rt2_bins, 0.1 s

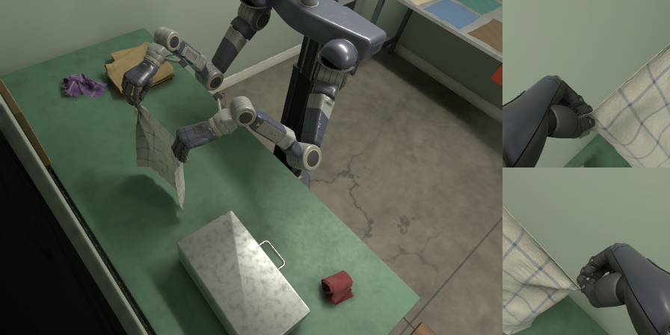R 650 -128 1148, 40 13 -91, 86 29 42, 0, tips 16 50 120, 23 55 125, 3 55 124, -13 52 122, -28 54 110. L 649 130 1149, 40 -13 -91, -86 28 -42, 0, tips 14 -42 125, 22 -50 126, 4 -49 125, -13 -47 122, -28 -49 109. Base. Camera 986 754 2041, -43 -41 -80, -77 63 10

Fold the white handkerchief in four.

0 129 128 128 128 128 128 255 128 128 128 128 128 128 128 128 128 128 128 128 128 128 128 129 128 128 128 128 128 255 128 128 128 128 128 128 128 128 128 128 128 128 128 128 128 128 128 128
